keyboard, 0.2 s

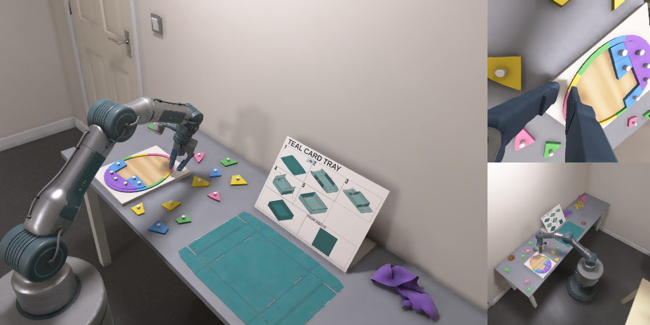R -240 947 1307, -31 95 5, -93 -31 18, 18. Base. Camera 1768, 3 57 82, 100 -5 0

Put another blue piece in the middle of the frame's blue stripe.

> d54 f8 w19 e17
